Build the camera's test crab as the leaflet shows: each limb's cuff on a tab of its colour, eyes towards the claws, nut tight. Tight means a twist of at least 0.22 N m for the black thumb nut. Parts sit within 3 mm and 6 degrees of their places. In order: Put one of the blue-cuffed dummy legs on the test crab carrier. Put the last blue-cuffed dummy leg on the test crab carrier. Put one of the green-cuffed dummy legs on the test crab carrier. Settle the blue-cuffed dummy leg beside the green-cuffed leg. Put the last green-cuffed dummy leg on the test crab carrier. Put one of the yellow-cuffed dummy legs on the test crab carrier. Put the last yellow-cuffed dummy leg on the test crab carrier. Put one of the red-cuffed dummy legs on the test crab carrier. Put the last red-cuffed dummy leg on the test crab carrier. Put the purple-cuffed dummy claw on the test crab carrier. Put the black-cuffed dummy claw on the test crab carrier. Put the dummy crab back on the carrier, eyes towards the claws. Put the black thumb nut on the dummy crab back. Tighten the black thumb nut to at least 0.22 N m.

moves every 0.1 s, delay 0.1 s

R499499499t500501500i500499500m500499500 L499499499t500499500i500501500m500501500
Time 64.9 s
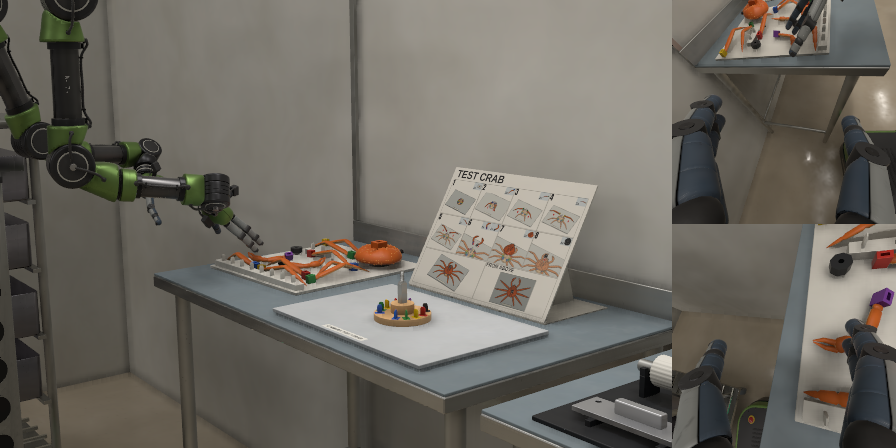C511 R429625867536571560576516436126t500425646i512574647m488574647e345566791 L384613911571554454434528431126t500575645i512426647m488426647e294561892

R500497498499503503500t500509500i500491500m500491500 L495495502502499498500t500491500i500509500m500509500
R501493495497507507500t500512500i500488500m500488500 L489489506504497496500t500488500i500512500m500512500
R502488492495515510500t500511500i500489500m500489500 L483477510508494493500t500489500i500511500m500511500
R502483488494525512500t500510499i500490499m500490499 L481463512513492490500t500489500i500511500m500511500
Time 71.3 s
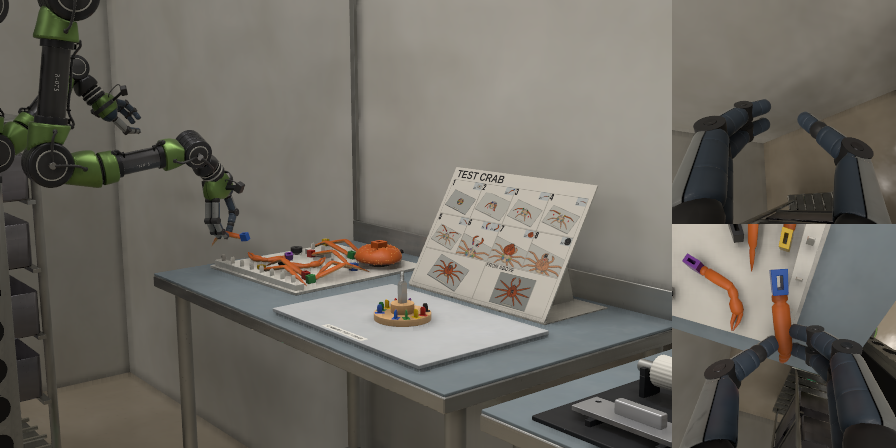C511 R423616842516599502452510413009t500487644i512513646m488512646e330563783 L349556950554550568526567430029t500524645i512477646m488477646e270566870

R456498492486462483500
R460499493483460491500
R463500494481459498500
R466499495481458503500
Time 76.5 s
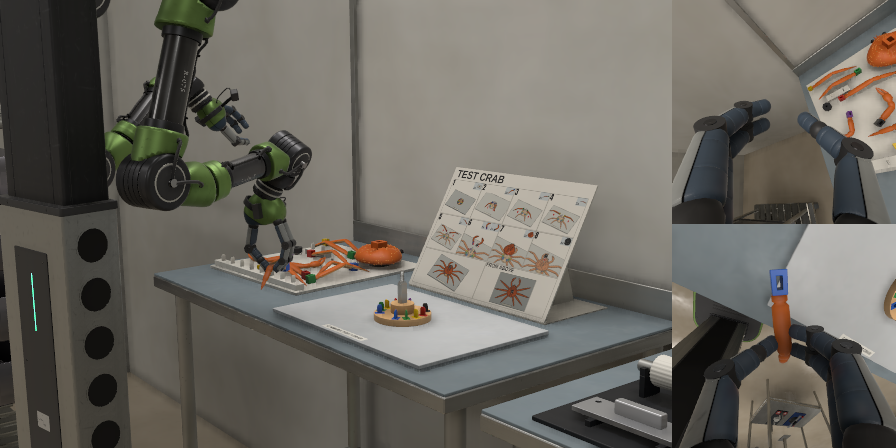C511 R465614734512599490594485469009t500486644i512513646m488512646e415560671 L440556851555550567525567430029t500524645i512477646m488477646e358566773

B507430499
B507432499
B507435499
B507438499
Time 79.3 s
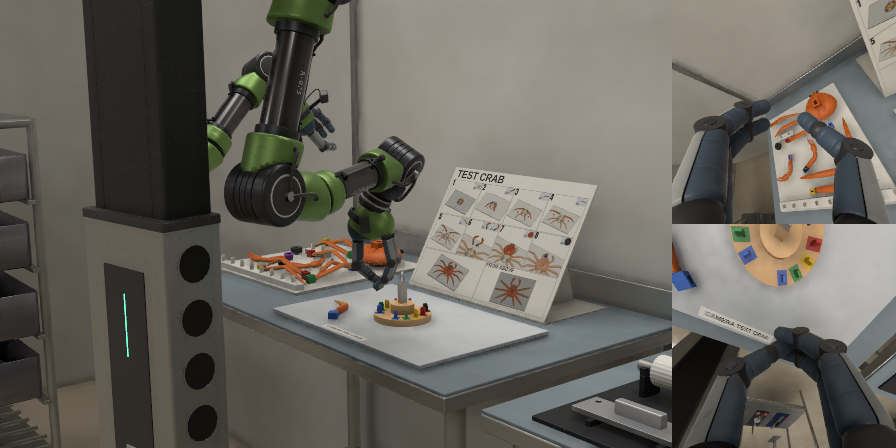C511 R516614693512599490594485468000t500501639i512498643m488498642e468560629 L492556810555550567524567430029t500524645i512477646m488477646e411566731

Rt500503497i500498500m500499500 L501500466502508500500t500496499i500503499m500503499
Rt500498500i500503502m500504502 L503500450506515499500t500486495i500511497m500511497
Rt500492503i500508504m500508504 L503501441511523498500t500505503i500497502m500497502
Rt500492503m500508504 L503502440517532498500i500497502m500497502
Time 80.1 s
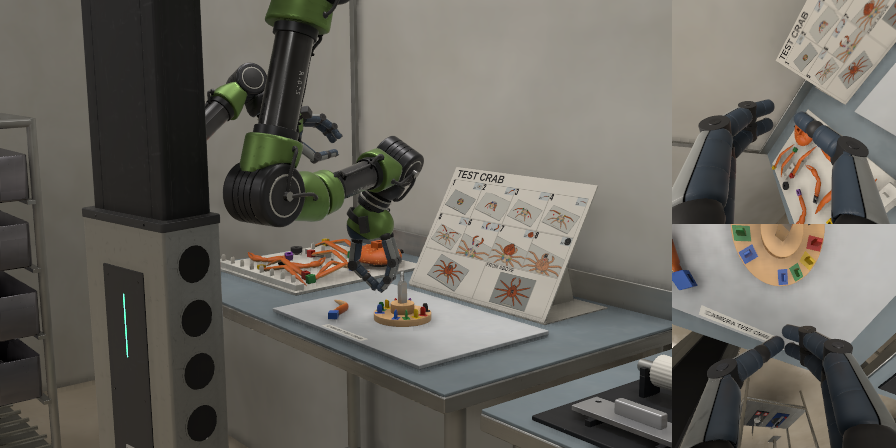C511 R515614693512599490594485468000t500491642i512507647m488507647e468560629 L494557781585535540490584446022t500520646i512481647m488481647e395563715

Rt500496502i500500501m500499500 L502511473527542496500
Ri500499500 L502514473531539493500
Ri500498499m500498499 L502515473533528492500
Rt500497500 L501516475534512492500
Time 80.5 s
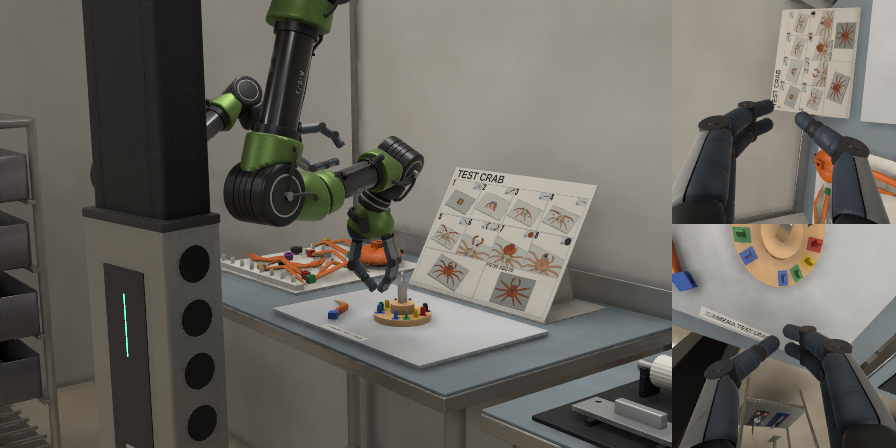C511 R515614693512599490594485468003t500486644i512507648m488507648e468560629 L496560771597523505478596484023t500521646i512481647m488481647e394562711

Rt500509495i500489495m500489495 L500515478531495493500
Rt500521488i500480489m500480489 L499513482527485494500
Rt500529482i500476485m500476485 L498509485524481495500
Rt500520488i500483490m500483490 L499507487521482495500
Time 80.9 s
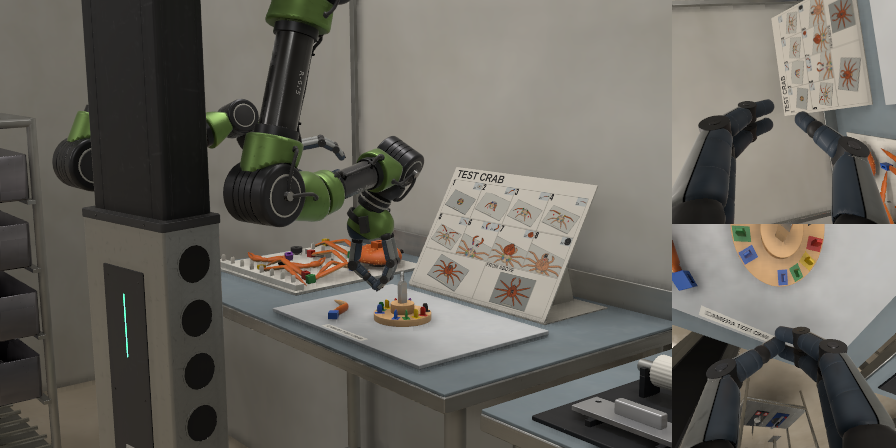C511 R515614693512599490594485468000t500494640i512498643m488498643e468560629 L496566765598514515483597517023t500521646i512481647m488481647e377555705

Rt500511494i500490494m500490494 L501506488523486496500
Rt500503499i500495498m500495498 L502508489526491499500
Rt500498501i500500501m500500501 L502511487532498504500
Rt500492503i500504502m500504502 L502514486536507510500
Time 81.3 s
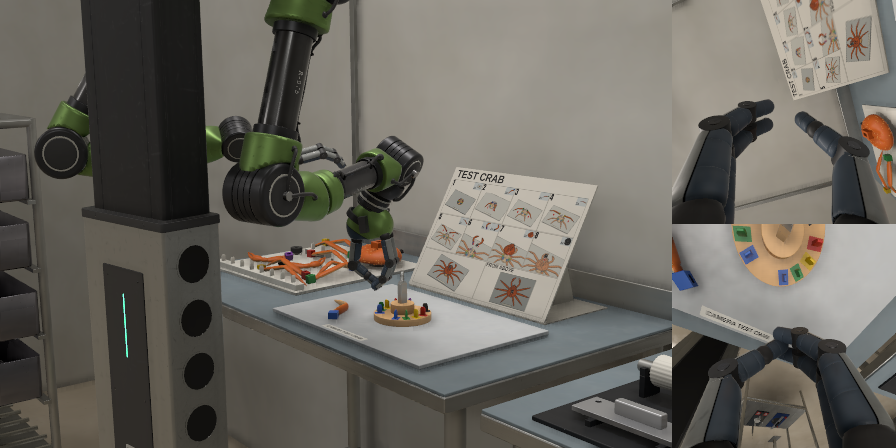C511 R515614693512599490594485468000t500496639i512498643m488497643e468560629 L496569761595506532481589540023t500521646i512481647m488481647e362551723

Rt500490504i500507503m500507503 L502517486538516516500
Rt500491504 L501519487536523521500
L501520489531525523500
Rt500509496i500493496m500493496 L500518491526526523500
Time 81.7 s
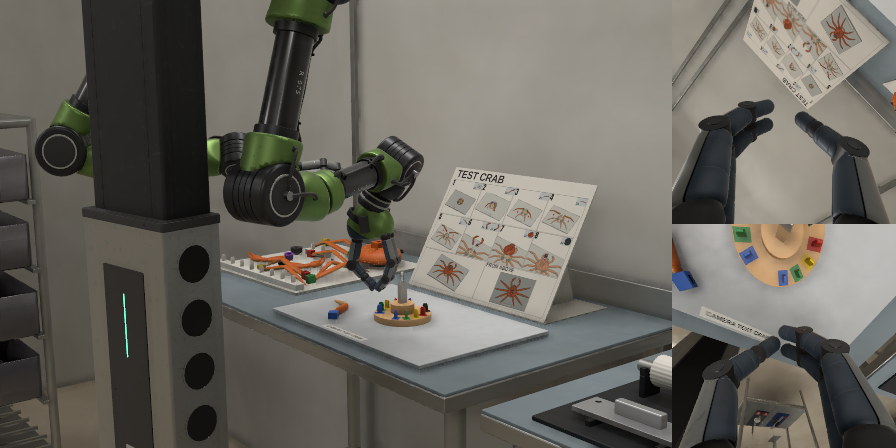C511 R515614693512599490594485468000t500486643i512504646m488503646e468560629 L497575756598513517478561577023t500521646i512481647m488481647e360551730

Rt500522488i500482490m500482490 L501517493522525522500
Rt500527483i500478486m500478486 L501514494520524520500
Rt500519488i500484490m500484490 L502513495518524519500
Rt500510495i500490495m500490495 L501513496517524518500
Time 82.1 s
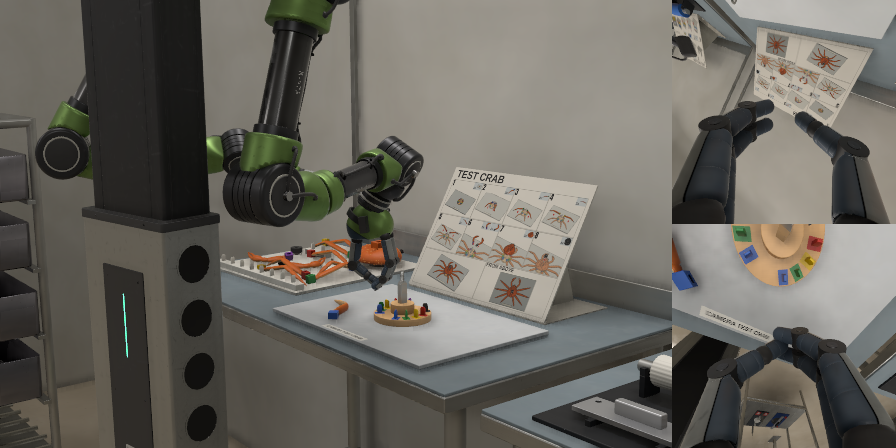C511 R515614693512599490594485468000t500497638i512497642m488497642e468560629 L497581753593536496491534594023t500521646i512481647m488481647e362551722

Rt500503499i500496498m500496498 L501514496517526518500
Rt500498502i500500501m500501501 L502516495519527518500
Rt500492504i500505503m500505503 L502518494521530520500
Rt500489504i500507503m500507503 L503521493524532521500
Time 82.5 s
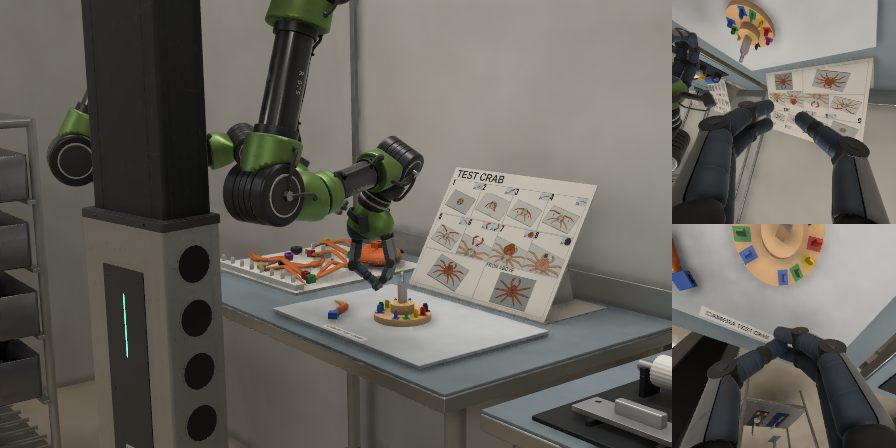C511 R515614693512599490594485468000t500495640i512498644m488498644e468560629 L497586751580557480514515598023t500521646i512481647m488481647e368554716

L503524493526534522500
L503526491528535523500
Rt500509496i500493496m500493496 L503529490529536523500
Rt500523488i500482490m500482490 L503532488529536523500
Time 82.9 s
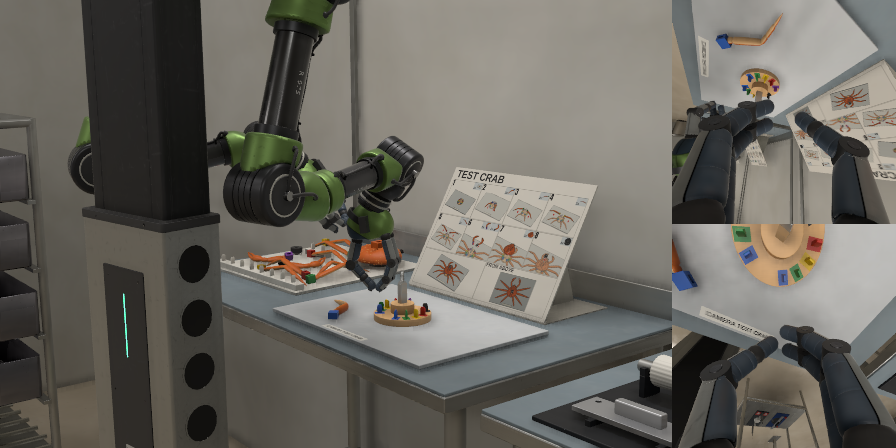C511 R515614693512599490594485468002t500485643i512504646m488504646e468560629 L498595749552581475549495587023t500521646i512481647m488481647e377559720

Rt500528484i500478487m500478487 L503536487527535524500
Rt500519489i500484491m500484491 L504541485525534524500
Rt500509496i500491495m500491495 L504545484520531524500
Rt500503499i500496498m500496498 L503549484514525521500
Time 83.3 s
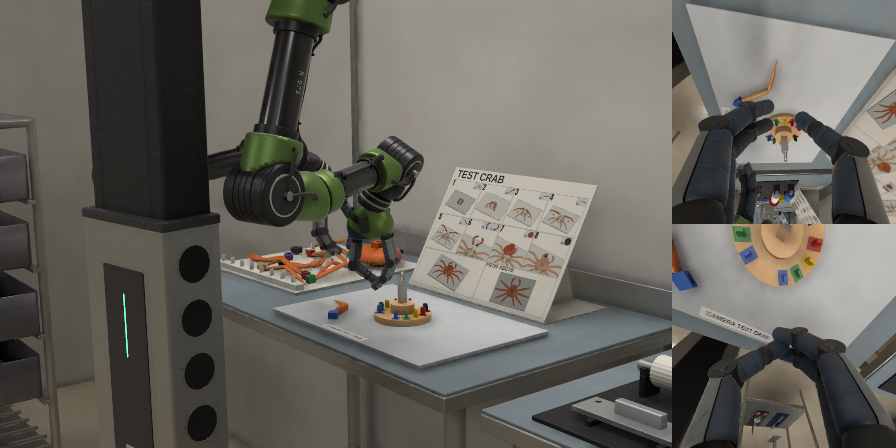C511 R515614693512599490594485468000t500497638i512497642m488497642e468560629 L498608745519597488581491557023t500521646i512481647m488481647e387563727

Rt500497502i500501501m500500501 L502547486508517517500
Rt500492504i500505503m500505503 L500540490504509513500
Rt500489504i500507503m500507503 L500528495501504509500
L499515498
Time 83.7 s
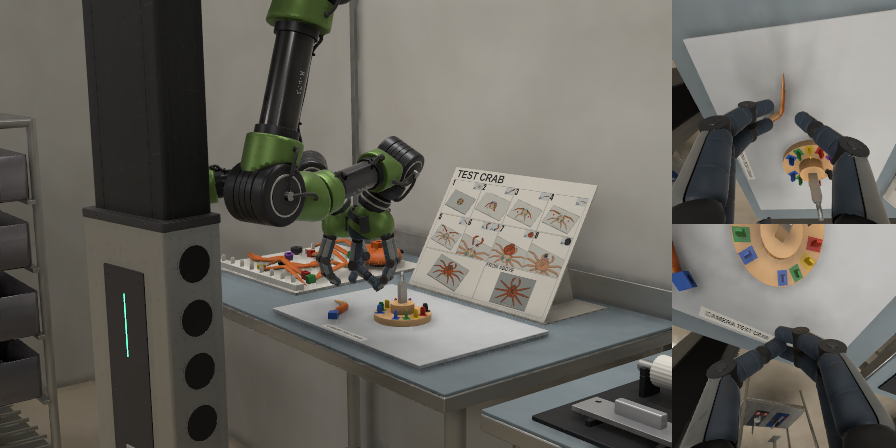C511 R516614693512599490594485468000t500493640i512500644m488499645e468560629 L499623740497600496591504540023t500521646i512481647m488481647e397565731

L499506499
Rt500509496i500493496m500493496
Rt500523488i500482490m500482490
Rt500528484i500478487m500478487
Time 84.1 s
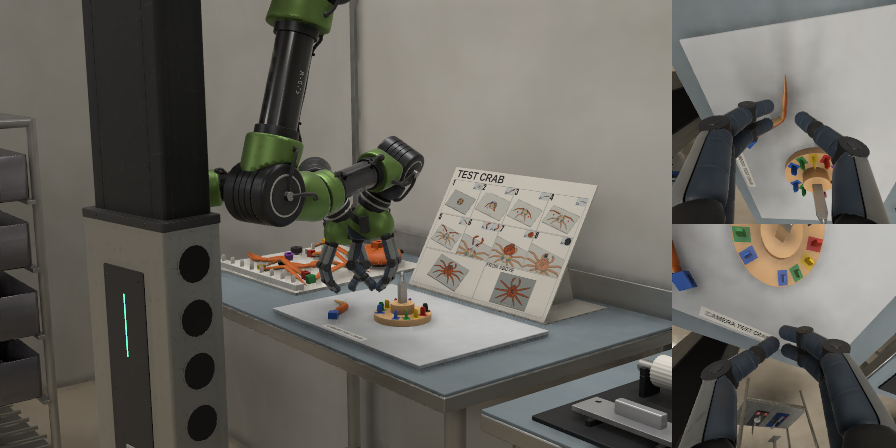C511 R515614693512599490594485468000t500490641i512501644m488501644e468560629 L499626740495600496592507540023t500521646i512481647m488481647e399565731

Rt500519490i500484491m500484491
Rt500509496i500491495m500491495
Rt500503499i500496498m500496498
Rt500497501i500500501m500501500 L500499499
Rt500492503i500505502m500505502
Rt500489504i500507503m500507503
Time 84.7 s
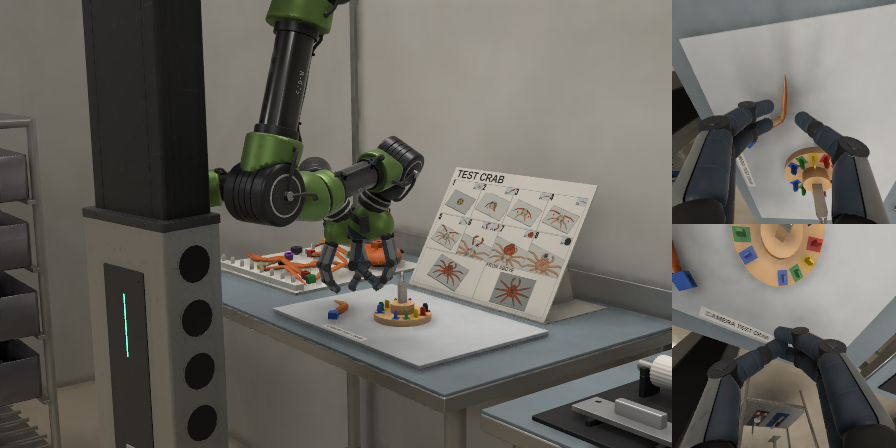C511 R515614693512599490594485468000t500495639i512499644m488499643e468560629 L499626740495600496592507540023t500521646i512481647m488481647e399565731

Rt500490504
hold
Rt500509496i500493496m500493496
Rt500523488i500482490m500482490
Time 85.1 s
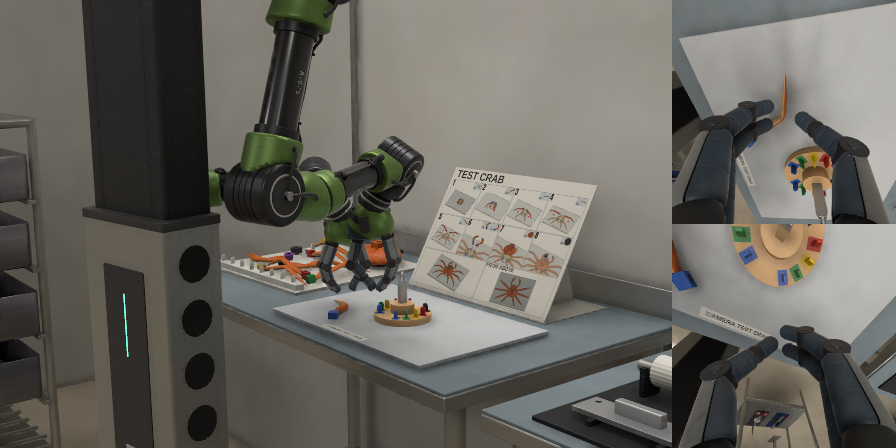C511 R515614693512599490594485468002t500485643i512504646m488504646e468560629 L499626740495600496592506540023t500521646i512481647m488481647e400565731

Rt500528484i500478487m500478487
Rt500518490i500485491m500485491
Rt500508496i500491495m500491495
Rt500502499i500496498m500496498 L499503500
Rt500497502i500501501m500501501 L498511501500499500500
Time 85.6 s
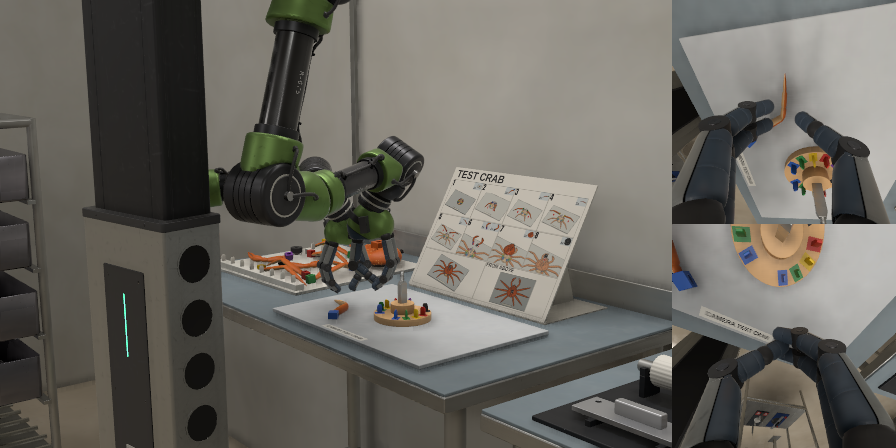C511 R515614693512599490594485468000t500496638i512497642m488497642e468560629 L499626740495600496592506540023t500521646i512481647m488481647e400565731

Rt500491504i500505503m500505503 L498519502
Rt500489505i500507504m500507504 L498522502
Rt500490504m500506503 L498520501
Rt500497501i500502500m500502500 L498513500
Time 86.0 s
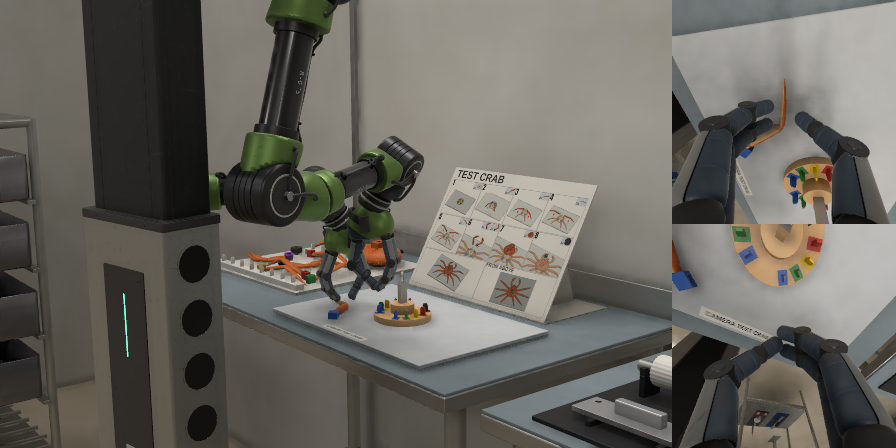C511 R515614693512599490594485468000t500488642i512502646m488503646e468560629 L498632741495600496591507541023t500521646i512481647m488481647e400565731

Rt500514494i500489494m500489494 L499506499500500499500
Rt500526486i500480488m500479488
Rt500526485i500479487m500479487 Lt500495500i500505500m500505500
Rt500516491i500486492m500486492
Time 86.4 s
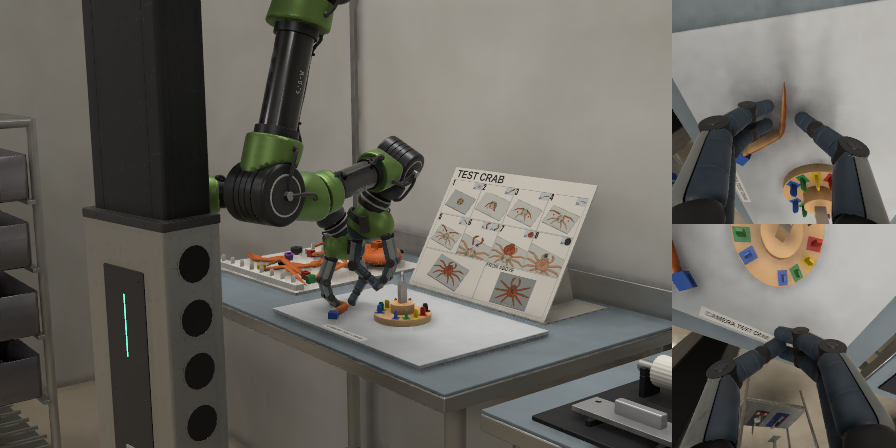C511 R515614693512599490594485468000t500495639i512498643m488497643e468560629 L498634740495600496591506541023t500521646i512481647m488481647e400565731

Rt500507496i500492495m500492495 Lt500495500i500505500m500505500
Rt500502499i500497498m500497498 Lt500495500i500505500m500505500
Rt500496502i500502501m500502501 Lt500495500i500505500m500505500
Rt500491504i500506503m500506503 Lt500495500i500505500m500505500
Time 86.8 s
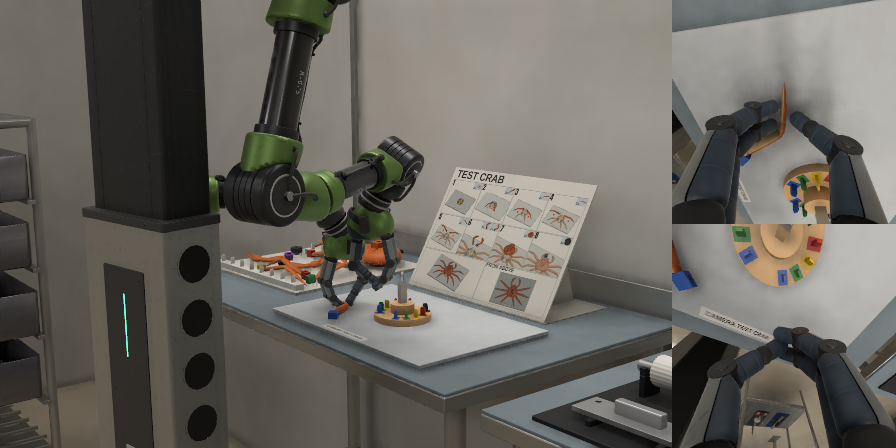C511 R515614693512599490594485468000t500495639i512498643m488498643e468560629 L498634740495600496591506541010t500514646i512487647m488487647e400565731

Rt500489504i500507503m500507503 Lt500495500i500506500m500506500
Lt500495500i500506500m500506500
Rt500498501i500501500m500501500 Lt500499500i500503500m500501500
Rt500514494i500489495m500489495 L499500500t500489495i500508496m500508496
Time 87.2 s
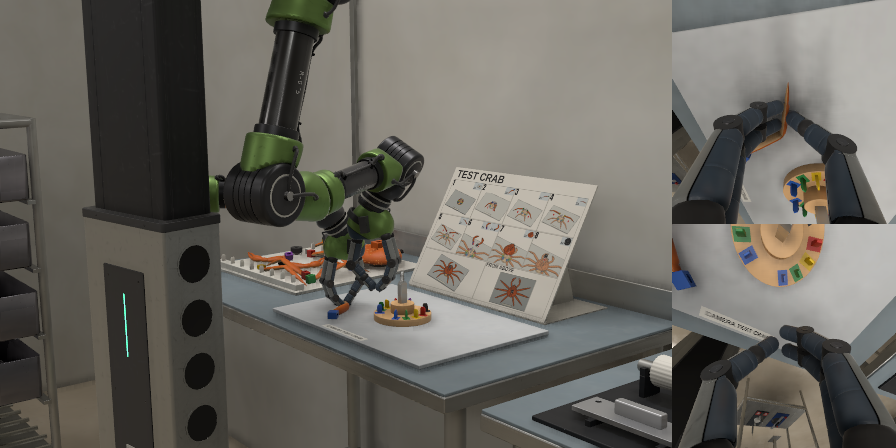C511 R515614693512599490594485468002t500485643i512504646m488504646e468560629 L498634740495600496591506541002t500510646i512491648m488491648e400565731

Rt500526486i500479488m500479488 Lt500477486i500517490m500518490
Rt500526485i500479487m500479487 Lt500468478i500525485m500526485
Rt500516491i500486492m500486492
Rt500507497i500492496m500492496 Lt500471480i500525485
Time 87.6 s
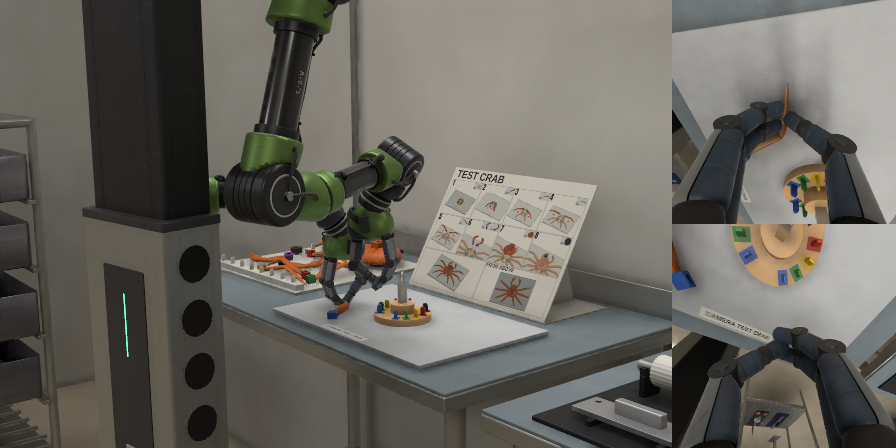C511 R515614693512599490594485468000t500497638i512497642m488497642e468560629 L498634740495600496591506541000t500508644i512492646m488492646e399565731

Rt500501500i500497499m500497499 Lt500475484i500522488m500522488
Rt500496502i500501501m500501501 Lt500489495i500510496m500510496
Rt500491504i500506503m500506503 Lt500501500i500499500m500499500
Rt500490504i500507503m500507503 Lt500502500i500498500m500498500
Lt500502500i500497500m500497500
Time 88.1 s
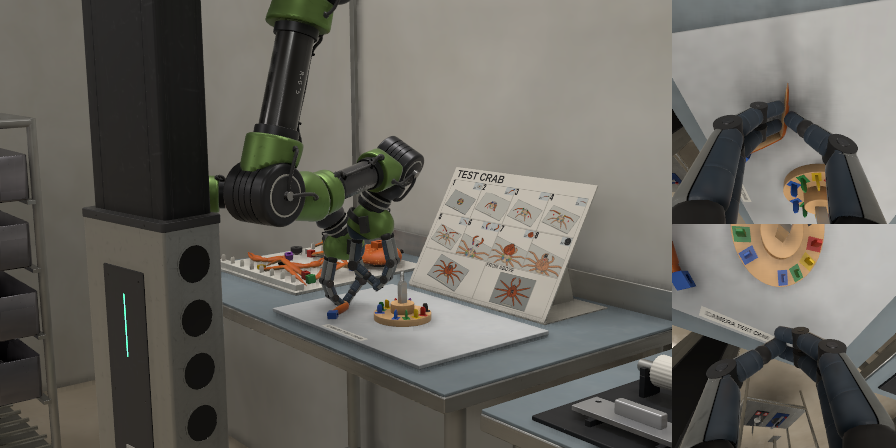C511 R515614693512599490594485468000t500493640i512499644m488499644e468560629 L498634740495600496591506541001t500509645i512492647m488491647e399565731

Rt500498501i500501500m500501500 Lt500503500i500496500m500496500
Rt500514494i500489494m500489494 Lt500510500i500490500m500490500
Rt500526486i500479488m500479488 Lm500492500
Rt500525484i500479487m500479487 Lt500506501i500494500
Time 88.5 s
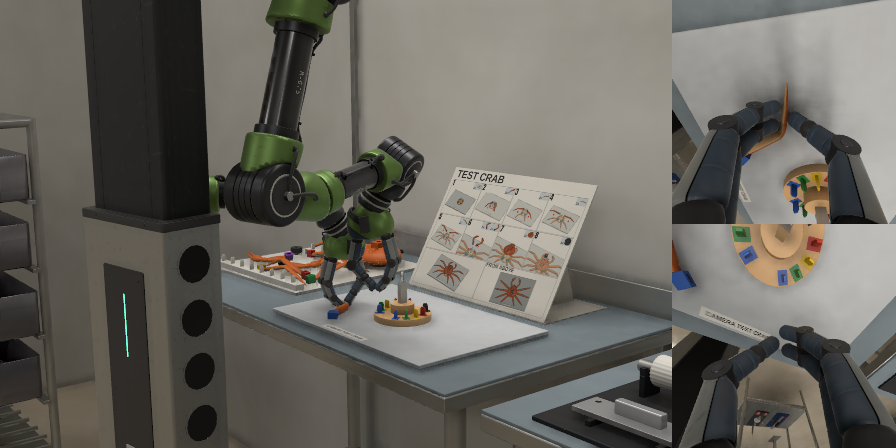C511 R515614693512599490594485468000t500489642i512502645m488502645e468560629 L498634740495600496591506541010t500514645i512487647m488486647e399565731

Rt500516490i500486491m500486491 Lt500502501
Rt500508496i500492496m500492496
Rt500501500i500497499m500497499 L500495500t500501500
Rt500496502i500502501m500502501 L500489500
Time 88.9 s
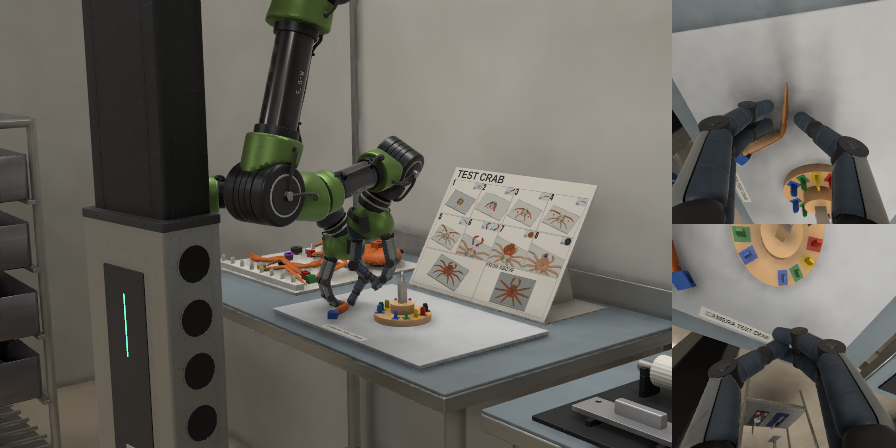C511 R515614693512599490594485468000t500496639i512497643m488497643e468560629 L498634740495600496591506541022t500520646i512481647m488481647e399565731

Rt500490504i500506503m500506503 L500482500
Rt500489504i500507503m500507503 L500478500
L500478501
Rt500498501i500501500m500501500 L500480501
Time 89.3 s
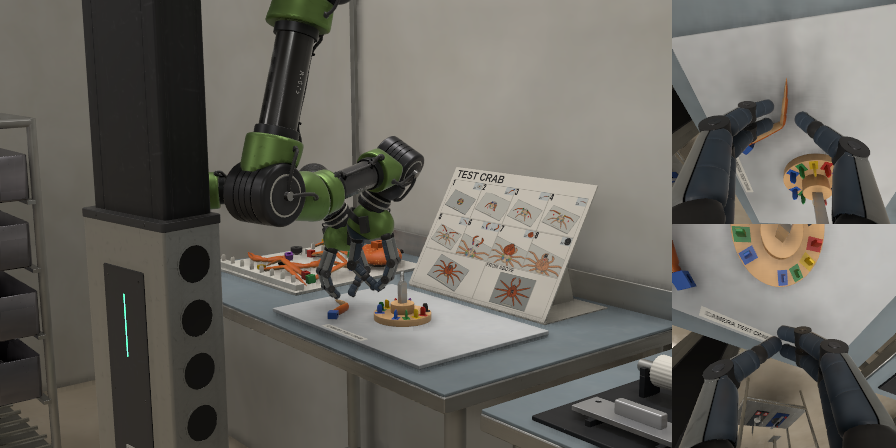C511 R515614693512599490594485468000t500487642i512503646m488503646e468560629 L498628741495600496591506541023t500521645i512481647m488481647e399565731

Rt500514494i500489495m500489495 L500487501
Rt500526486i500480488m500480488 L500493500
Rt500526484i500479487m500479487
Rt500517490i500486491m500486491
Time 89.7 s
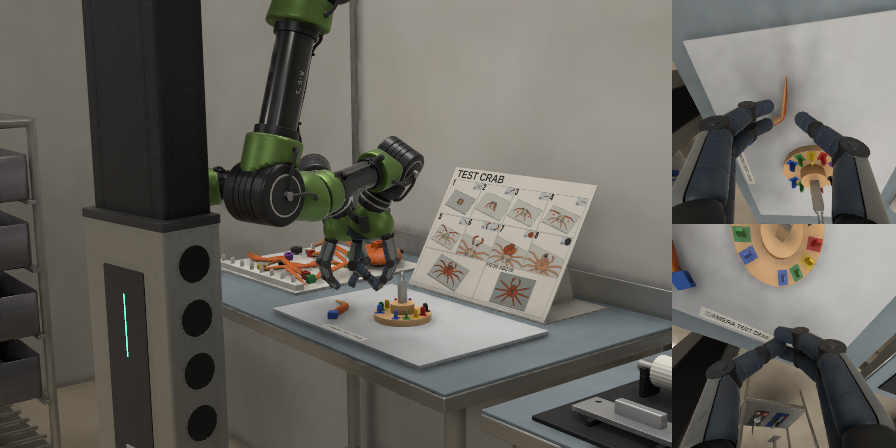C511 R515614693512599490594485468000t500495639i512497643m488497643e468560629 L499624741495600496591506541023t500521645i512481647m488481647e399565731

Rt500508497i500492496m500492496
Rt500502500i500497499m500497499
Rt500496502i500502501m500502501 L499502500
Rt500491504i500506503m500506503 L500507499500501500500
Rt500489504i500507503m500507503 L500514499500502500500
L500519499500503500500
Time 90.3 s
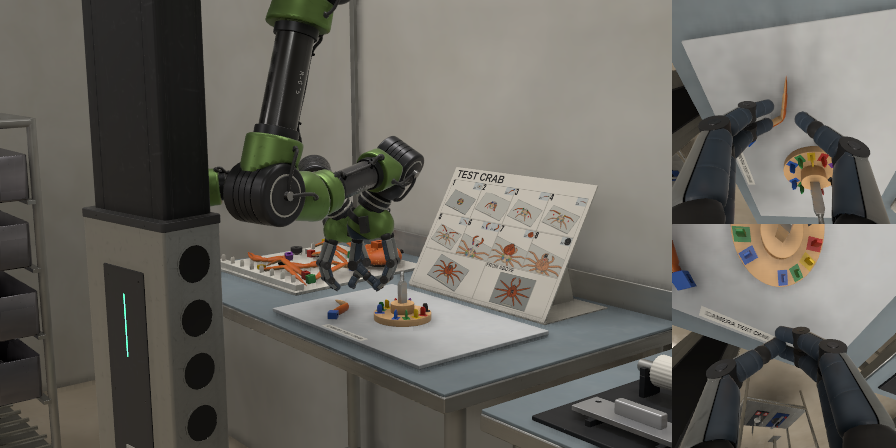C511 R515614693512599490594485468000t500492641i512500645m488500645e468560629 L499625741495600496591506540023t500521645i512481647m488481647e399565731

Rt500498501i500501500m500501500 L499521499
Rt500514494i500489494m500489494 L499519499
Rt500526486i500479488m500479488 L499515499
Rt500526484i500479487m500479487 L499509499
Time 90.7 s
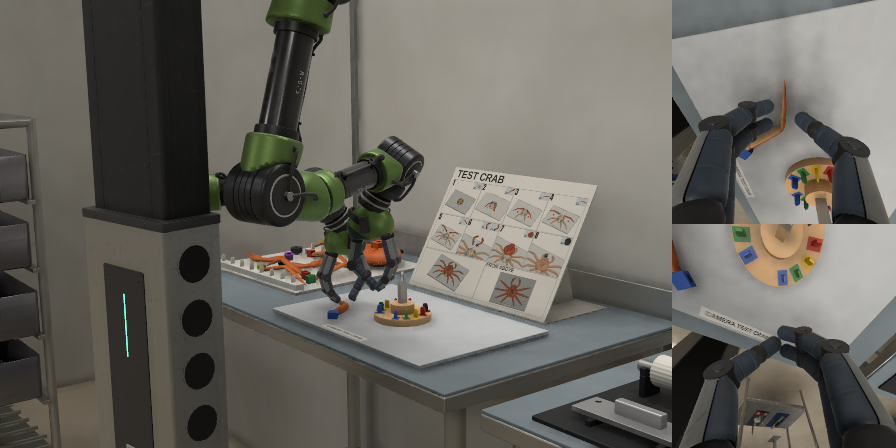C511 R515614693512599490594485468000t500492641i512499644m488499644e468560629 L499632741495600496592506538023t500521645i512481647m488481647e400565731

Rt500517491i500486492m500486492
Rt500508496i500492496m500492496
Rt500502500i500497499m500497499 Lt500495500i500505500m500505500
Rt500496502i500502501m500502501
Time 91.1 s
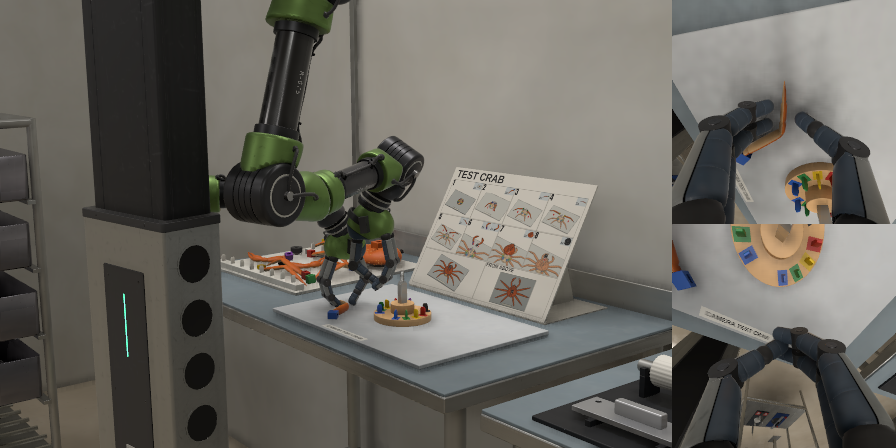C511 R515614693512599490594485468000t500496639i512497643m488497643e468560629 L499634740495600496592506538023t500521645i512481647m488481647e400565731

Rt500491504i500506503m500506503 Li500505500m500505500
Rt500490504i500507503m500507503 Lt500495500i500505500m500506500
Rt500491503 Lt500495500i500505500m500505500
Rt500498500i500501500m500501500 Lt500495500i500505500m500506500
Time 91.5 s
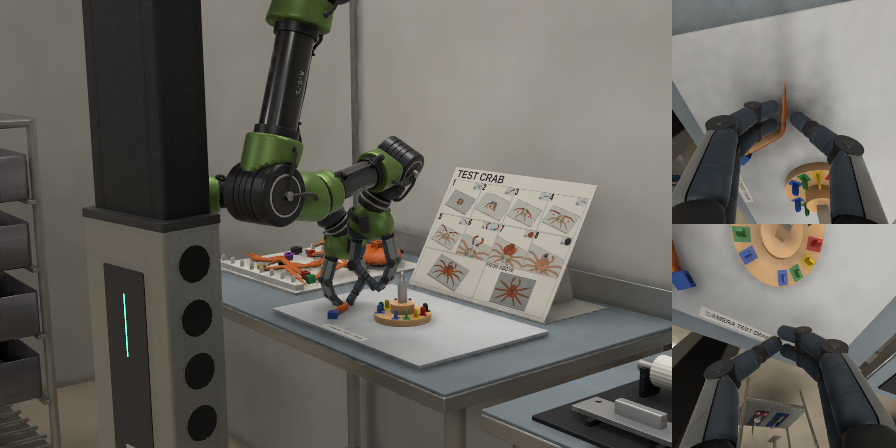C511 R515614693512599490594485468000t500487643i512503646m488503646e468560629 L499634740495600496592506538010t500514645i512487647m488487647e400565731

Rt500514493i500489494m500489494 Lt500495500i500506500m500506500
Rt500526486i500479488m500479488 Lt500495500i500506500m500506500
Rt500526485i500479487m500479487 Lt500499500i500503500m500502500
Rt500516491i500486492m500486492 Lt500490495i500508496m500509496
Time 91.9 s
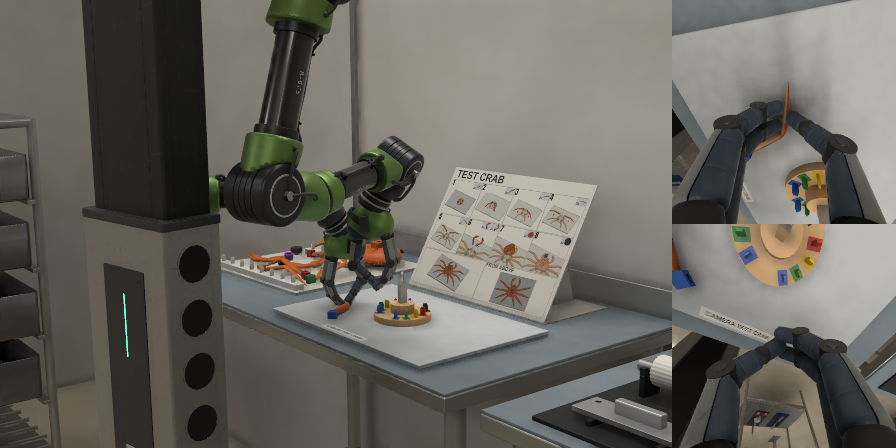C511 R515614693512599490594485468000t500496639i512497643m488497643e468560629 L499634740495600496592506538002t500511646i512491648m488492648e400565731

Rt500507496i500492495m500492495 Lt500478487i500517490m500518490
Rt500501500i500497499m500497499 Lt500468478i500525485m500526484
Rt500496502i500501501m500501501
Rt500491504i500506503m500506503 Lt500471481i500525486m500526485
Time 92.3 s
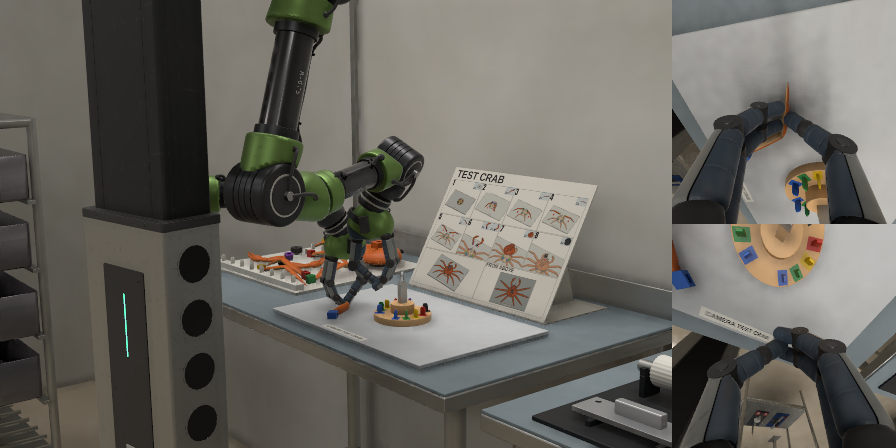C511 R515614693512599490594485468000t500495639i512498643m488498643e468560629 L499634740495600496592506538000t500508644i512493646m488493647e400565731

Rt500490504i500507503m500507503
hold
Rt500498501i500501500m500501500
Rt500514494i500489494m500489494
